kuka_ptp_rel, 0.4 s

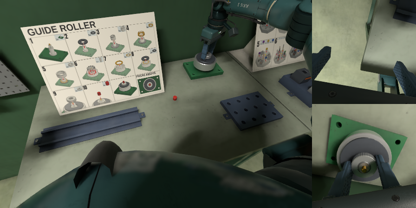R joints 97 41 -113 47 -74 81 -22, 593 -416 90, 0 0 -100, -43 90 0, 41. L joints 107 91 -99 133 -85 96 -138, 299 353 146, 0 0 -100, 0 -100 0, 110. Torso joints 394. Base. Head -17 52. Camera 101 -22 465, 59 -18 -78, -29 -96 0

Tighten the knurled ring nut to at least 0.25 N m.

R: PTP_REL {A1 -0.24, A2 -0.12, A3 0.26, A4 -0.67, A5 0.36, A6 0.02, A7 -0.25}
R: GRIP(31.1)
L: PTP_REL {A1 -0.01, A2 -0.06, A3 0.00, A4 -0.03, A5 0.00, A6 0.00, A7 0.03}
